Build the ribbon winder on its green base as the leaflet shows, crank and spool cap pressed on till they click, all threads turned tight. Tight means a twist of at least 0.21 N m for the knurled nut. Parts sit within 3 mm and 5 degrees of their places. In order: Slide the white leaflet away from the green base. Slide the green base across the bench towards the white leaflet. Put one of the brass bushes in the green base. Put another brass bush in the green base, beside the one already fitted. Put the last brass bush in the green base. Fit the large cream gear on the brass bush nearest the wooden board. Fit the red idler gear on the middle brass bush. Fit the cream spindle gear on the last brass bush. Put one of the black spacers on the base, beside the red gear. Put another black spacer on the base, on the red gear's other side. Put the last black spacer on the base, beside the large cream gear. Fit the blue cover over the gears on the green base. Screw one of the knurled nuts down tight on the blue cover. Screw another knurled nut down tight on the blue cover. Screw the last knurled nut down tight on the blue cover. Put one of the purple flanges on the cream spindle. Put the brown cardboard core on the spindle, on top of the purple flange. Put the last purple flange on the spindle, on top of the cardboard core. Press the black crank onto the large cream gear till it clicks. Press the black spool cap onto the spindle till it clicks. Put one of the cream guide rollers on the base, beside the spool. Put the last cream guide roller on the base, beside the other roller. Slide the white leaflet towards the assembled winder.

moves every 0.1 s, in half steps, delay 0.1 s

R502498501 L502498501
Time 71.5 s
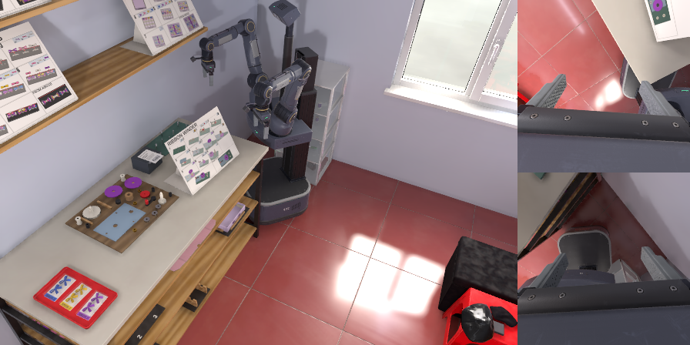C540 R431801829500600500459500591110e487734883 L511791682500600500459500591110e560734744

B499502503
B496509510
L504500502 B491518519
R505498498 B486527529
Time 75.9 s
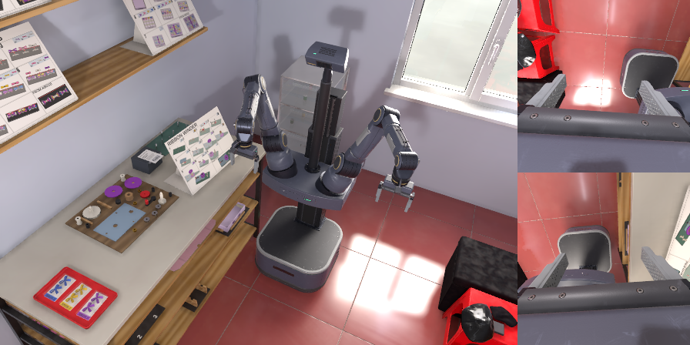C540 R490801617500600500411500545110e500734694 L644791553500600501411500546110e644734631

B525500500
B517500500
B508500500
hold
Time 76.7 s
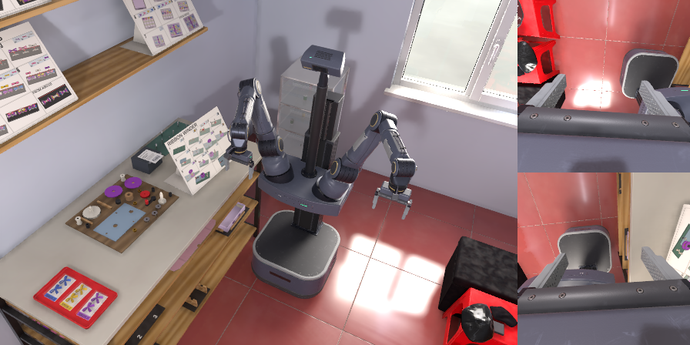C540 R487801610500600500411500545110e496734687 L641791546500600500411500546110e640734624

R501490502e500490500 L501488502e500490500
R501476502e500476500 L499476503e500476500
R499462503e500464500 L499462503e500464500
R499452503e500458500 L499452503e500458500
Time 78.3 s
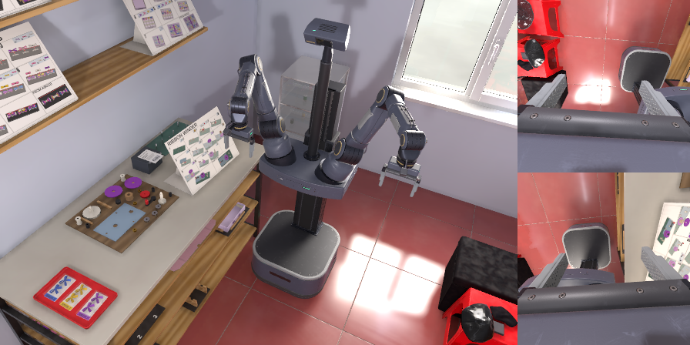C540 R487768610500600500411500545110e496702687 L641759546500600500411500546110e640703624

hold
hold
hold
hold
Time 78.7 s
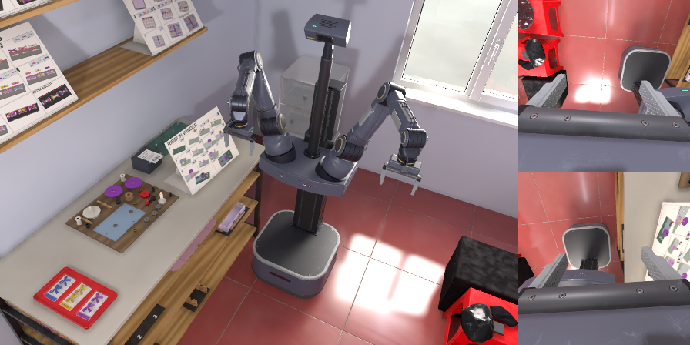C540 R487767610500600500411500545110e496700687 L641758546500600500411500546110e640701624

hold
E496501
E478504
E449508
E415513
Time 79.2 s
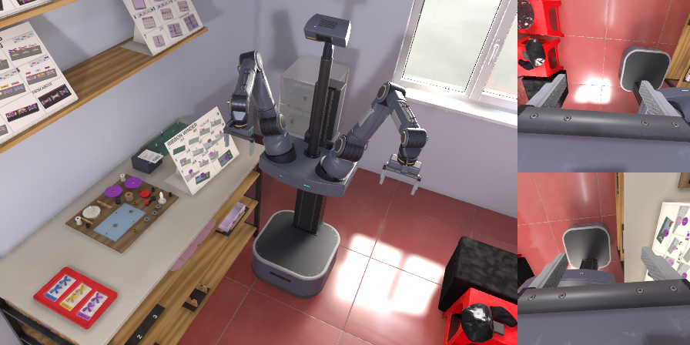C540 R487767610500600500411500545110e496700687 L641758546500600500411500546110e640701624

E384518
E362522
E351523
E352523
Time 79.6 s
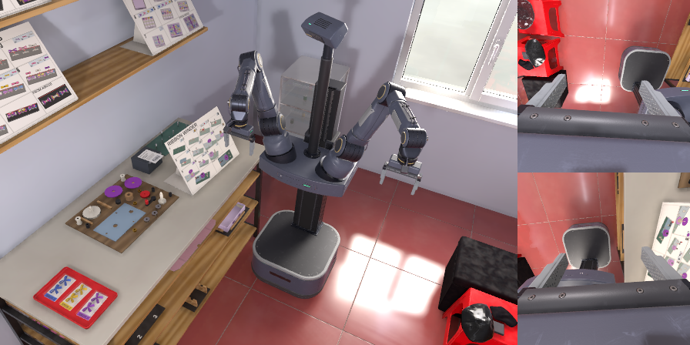C540 R487767610500600500411500545110e496700687 L641758546500600500411500546110e640701624

E365521
E388518
E420513
hold
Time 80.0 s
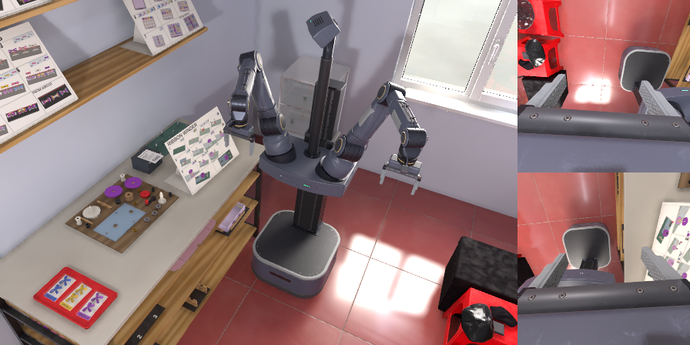C540 R487767610500600500411500545110e496700687 L641758546500600500411500546110e640701624

hold
hold
hold
hold
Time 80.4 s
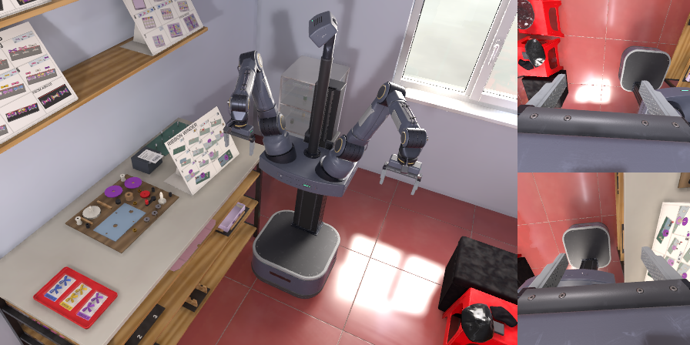C540 R487767610500600500411500545110e496700687 L641758546500600500411500546110e640701624

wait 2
R500476502500506500460
R500448502498510500460
R500420504498516500460
R495406511498520502500
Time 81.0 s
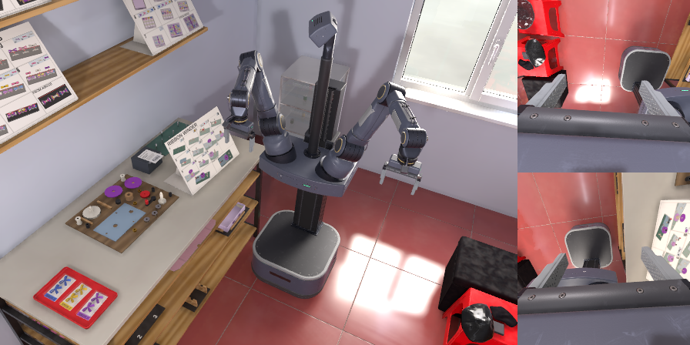C540 R487757610500600499414500551097e497700688 L641758546500600500411500546110e640701625

R479430532498526502471 L500498502
R459470558498528502500
R445508577498528502500
R440526588498526502500
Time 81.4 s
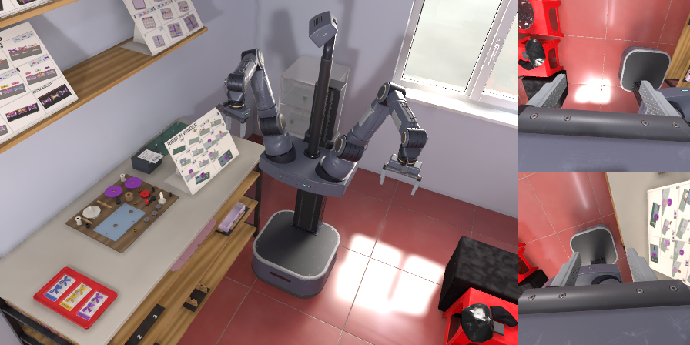C540 R478750623498600498428500569068e499700697 L641758546500600500411500546110e640701624

R440532588498524502500
R438534588498524502500
R440534588498524502500
R440534588498524502500
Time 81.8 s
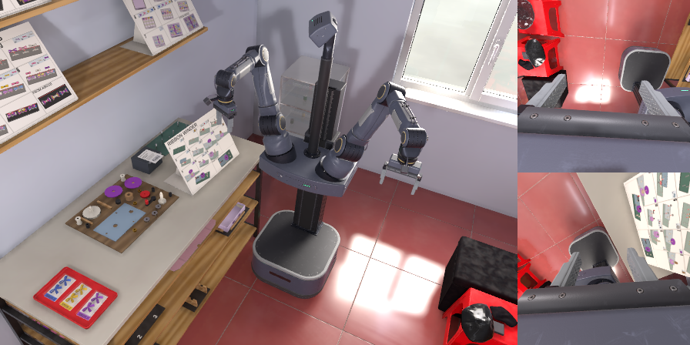C540 R466757639496600497439500579068e505702710 L641758546500600500411500546110e640701624

R440532588498524502500
R440532588498524504500
R440532588500524504500
R440534588500524502500
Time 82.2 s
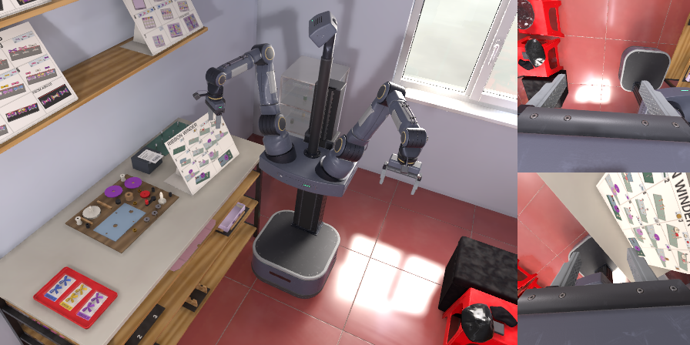C540 R453764657494600497454500589068e511702715 L641758546500600500411500546110e640701624

R438534588500524502500
R438534588498524504500
R438532588500524504500
R438534590500524504500
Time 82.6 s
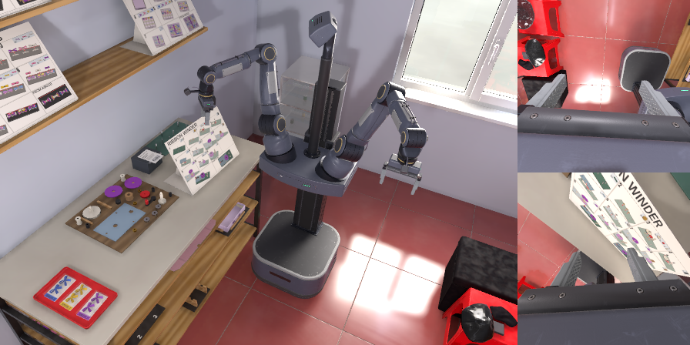C540 R440771676492600497471500596068e512701714 L641758546500600500411500546110e640701624

R440534586500526504500
R440534586500528504500
R437534584500530504500
R437536584500528504500
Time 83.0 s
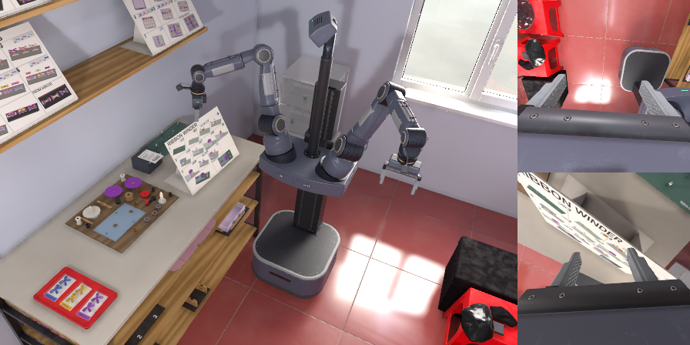C540 R427779694490599499491500600068e507700706 L641758546500600500411500546110e640701624

R437540584500524504500
R437540582500520504500
R435542582500520504500
R435544582500520504500
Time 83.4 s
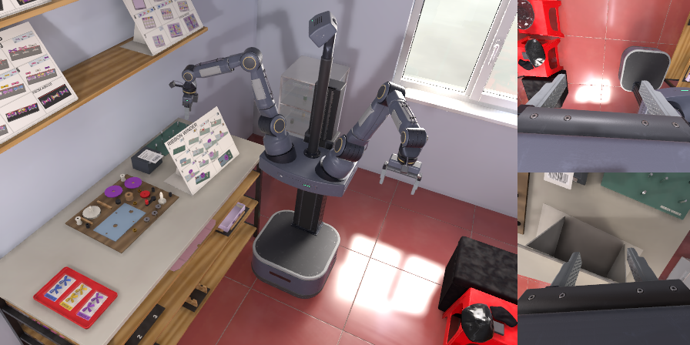C540 R413788711488599501507500600068e492703692 L641758546500600500411500546110e640701624

R437546582500520504500
R437546580500522504500
R437546578500524504500
R437548580500524504500
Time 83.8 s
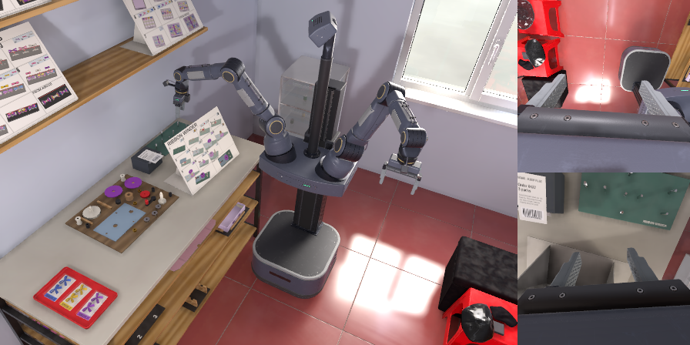C540 R400797729486599503523500597068e471715687 L641758546500600500411500546110e640701624

R437548578500524504500
R437548578500524504500
R440554574500524504500
R446566567500522504500
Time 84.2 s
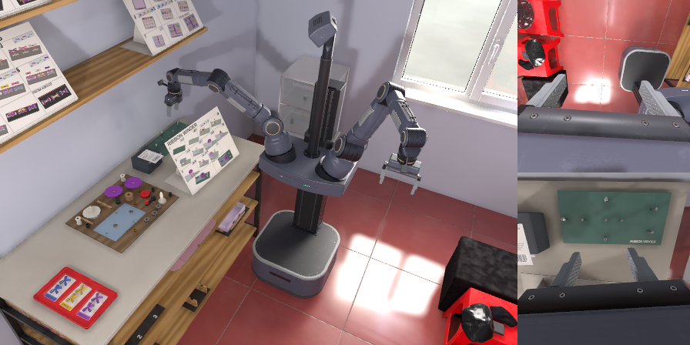C540 R387808746485599507540500592068e456733695 L641758546500600500411500546110e640701624

R466584541500514502500
R485596515
R496592500
R500580498
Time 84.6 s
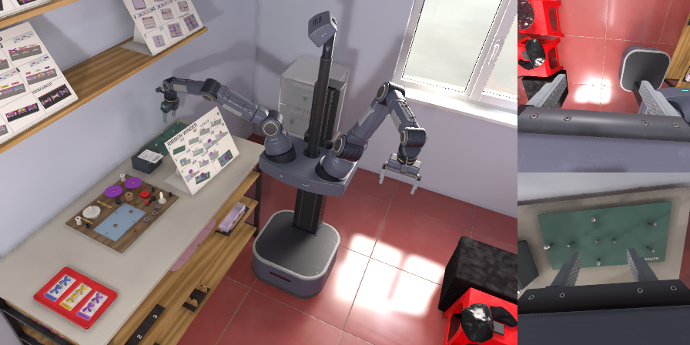C540 R382827751485599508545500589068e449746700 L641757546500600500411500546110e640701624

R502558498
R502538498e491520495
R502516500
hold
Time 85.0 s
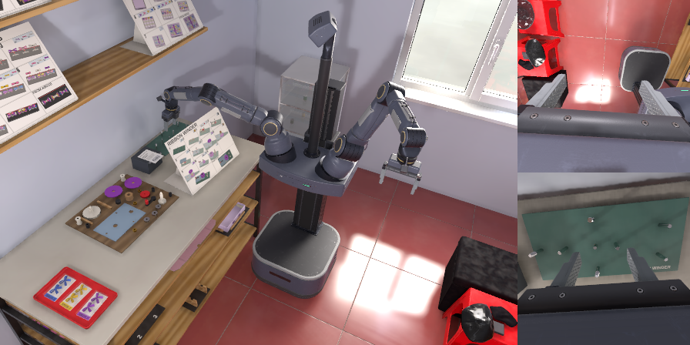C540 R382836751485599508545500589068e447751700 L640757546500600500411500546110e640700624

R502498500
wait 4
R504496500
hold
hold
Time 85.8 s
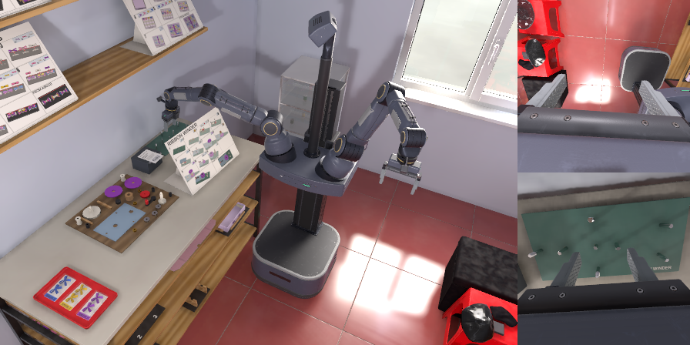C540 R382836751485599508545500589068e447750699 L641757546500600500411500546110e640700624

hold
R503510506500500500496
R501524508
R501536508500500502500
R500540504
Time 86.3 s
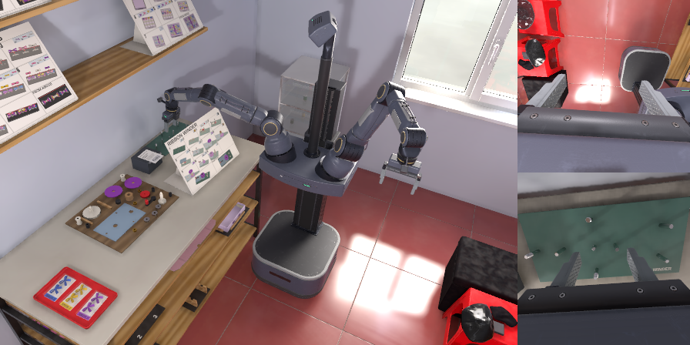C540 R382840752485599508545500589064e446753701 L641757546500600500411500546110e640700624

R502542502
R502544500
R502536500
R502530500
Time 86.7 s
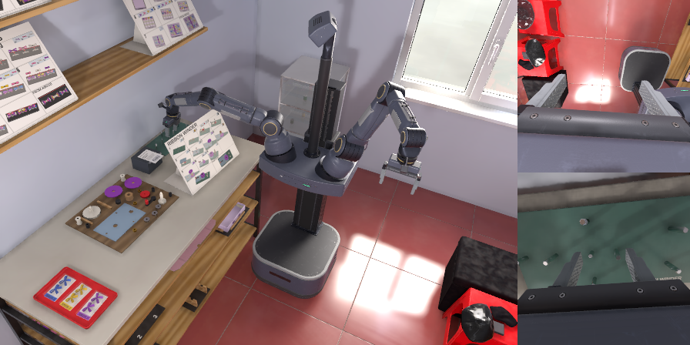C540 R382849752484598508545500589064e445758702 L641757546500600500411500546110e640700624

R502516500
hold
hold
R502496500500500500460
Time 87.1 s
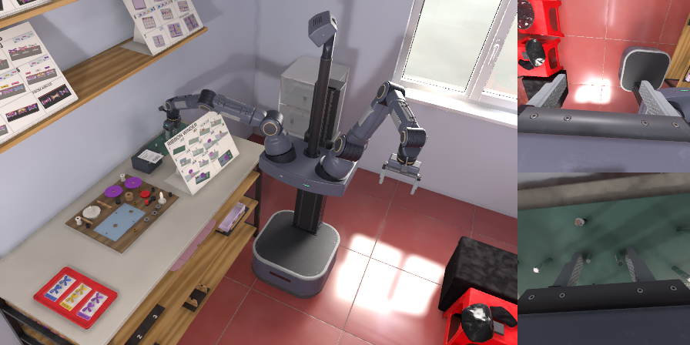C540 R382852752484598508545500589064e445760702 L641757546500600500411500546110e640700624

R502498502500500500460
R502498502500500500460
hold
R502498500500500500460
R502498502500500500490
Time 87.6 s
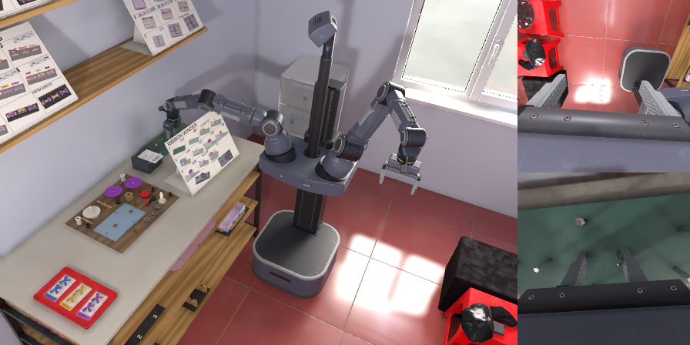C540 R382852752484598508545500589050e445760702 L641757546500600500411500546110e640700624

R502498500500500500490
R502498500500500500490
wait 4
R502488502
R502480502
R502472502
R502466502
hold
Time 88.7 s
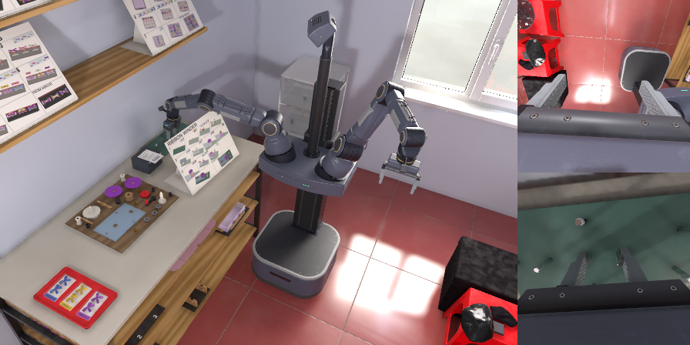C540 R382852752485599507545500589050e445759702 L640757546500600500411500546110e640701624

hold
R500478502
hold
R502498500500500500500
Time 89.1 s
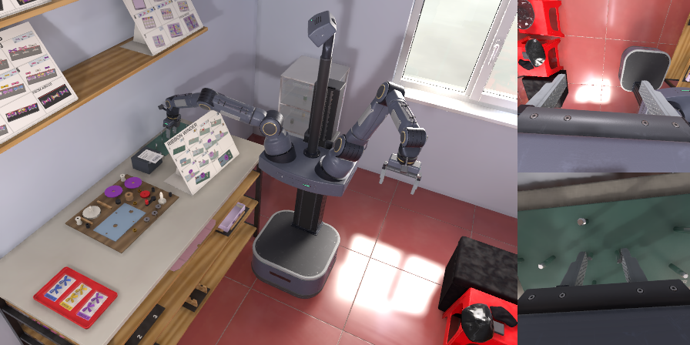C540 R382850752485599507545500589050e445758702 L640757546500600500411500546110e640701624

hold
hold
hold
hold
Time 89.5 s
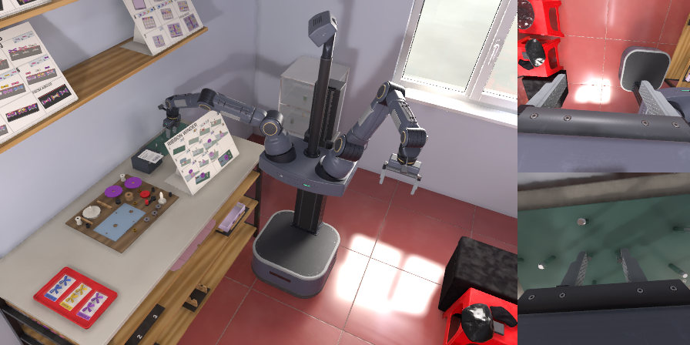C540 R382850752485599507545500589050e445759702 L641757546500600500411500546110e640700624

hold
hold
hold
R502498500500500500514
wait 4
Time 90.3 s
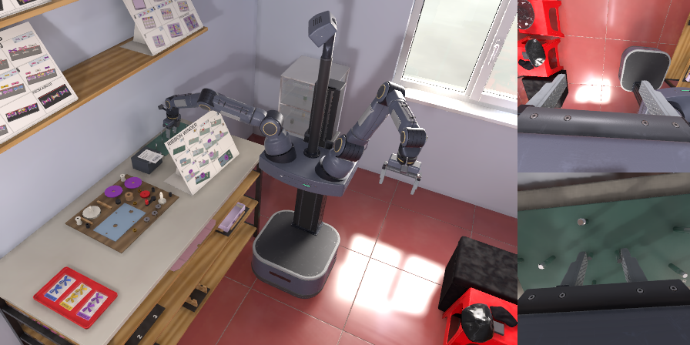C540 R382849752485599508545500589063e445758702 L641757546500600500411500546110e640700624

hold
R504502500
R502482500500500502500
R502450500
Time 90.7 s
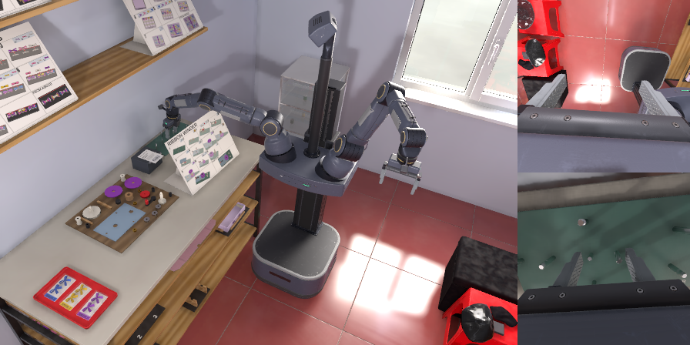C540 R382848752485599508545500589064e445758702 L640757546500600500411500546110e640700624

R506422497
R509408493500500500480
R514418483498490500500
R518440472494478501500
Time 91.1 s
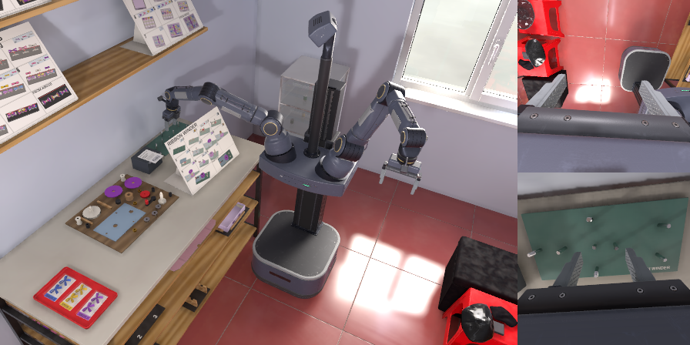C540 R383832750483598507543501590064e449746699 L641758546500600500411500546110e640700624

R526452459488466499500
R533450447484456499500
R542442434482448498500
R551434423479442494500
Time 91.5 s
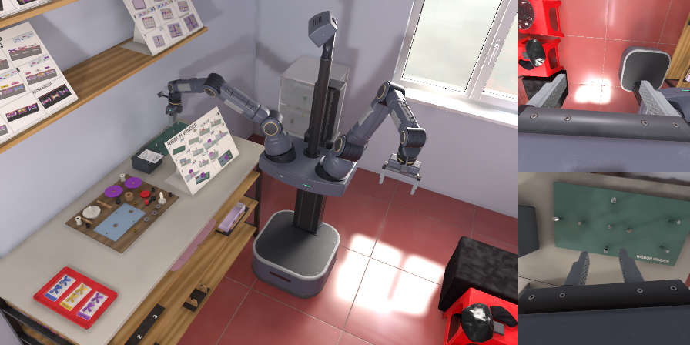C540 R390821740484598492514510598044e456734699 L641757546500600500411500546110e640700624

R557430416477438492500
R559428416477436490500
R561428418481438488500
R561428420483438486500
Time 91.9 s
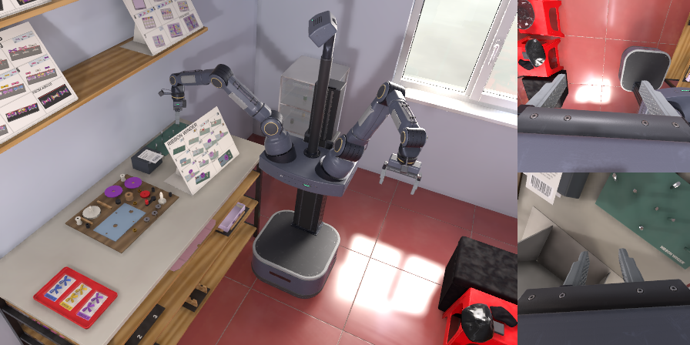C540 R403804720501596472466527590044e464723698 L641757546500600500411500546110e640700624

R561430422482438484500
R561428422484438481500
R560430428488440481500
R554436437490446481500
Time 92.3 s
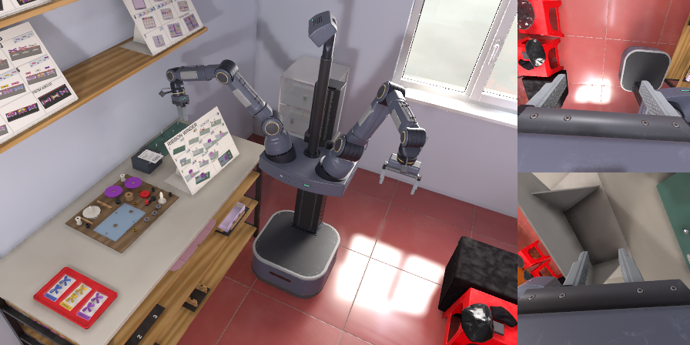C540 R414792706523592468438539568044e470717695 L641758546500600500411500546110e640700624

R545450448492452483500
R535466463495460484500
R524488474497474488500
R515512485499488494500e495502486
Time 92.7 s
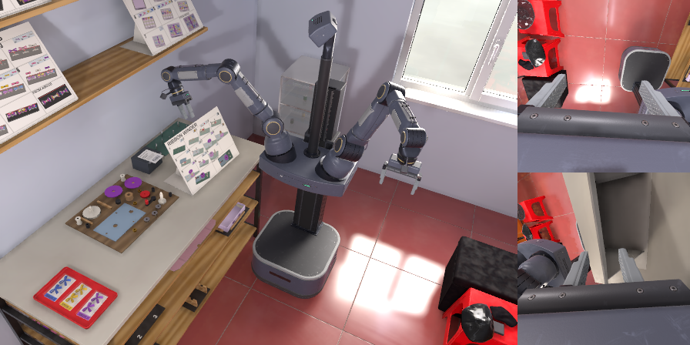C540 R422785697542587474426549546044e471715693 L641758546500600500411500546110e640700624

R507518493
hold
hold
hold
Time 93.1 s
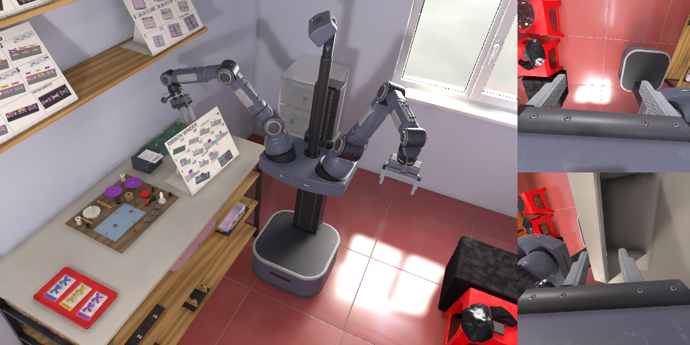C540 R422787696543587474426550545044e470716691 L641758546500600500411500546110e640700624

hold
hold
R502500502
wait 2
R502500500
R510508497
R515520493498502500500
R521530488
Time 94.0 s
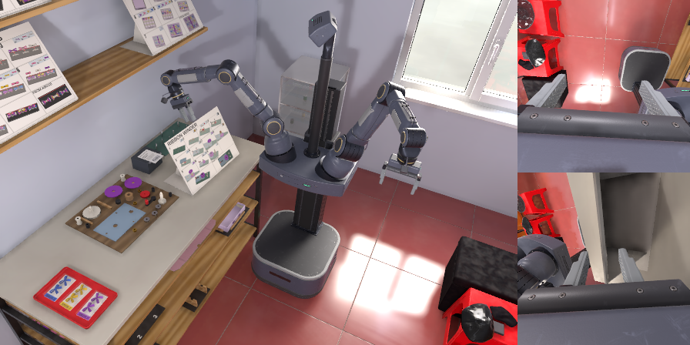C540 R423788696542587474426550546044e471715691 L641758546500600500411500546110e640700624

R523538488500500500500
R521536490
R515526493
R508514495
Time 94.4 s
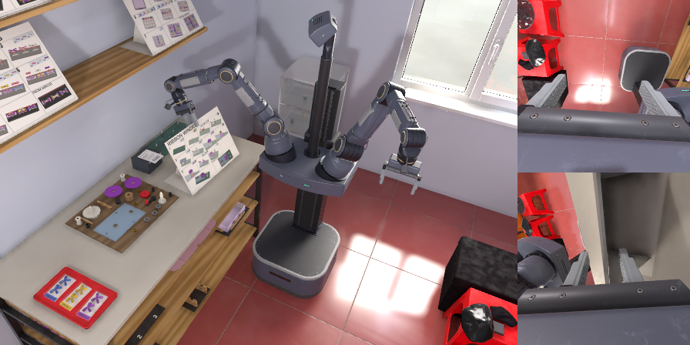C540 R427796693543587474426550546044e472714691 L641758546500600500411500546110e640700624

R504504500
hold
R502498502500500500460
R502498502500500500460
R502498502500500500460
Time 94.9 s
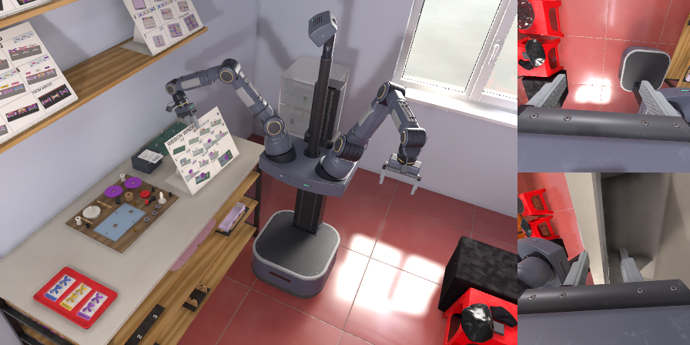C540 R428797693543587474426550546044e472714691 L641758546500600500411500546110e640700624

hold
R500498500500500500468
hold
hold
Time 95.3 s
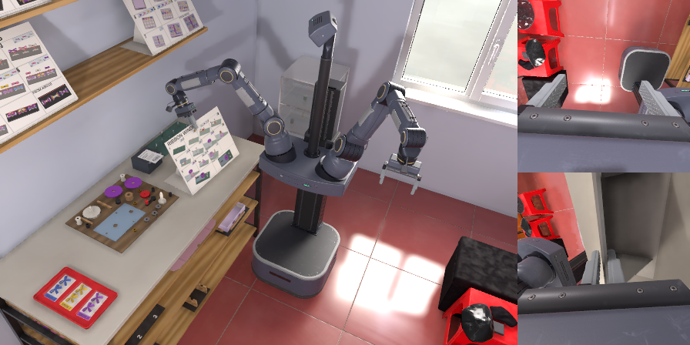C540 R428797692543587474426550546003e472714691 L641758546500600500411500546110e640700624

R502498502
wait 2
R504488502
R508478503
R521478506
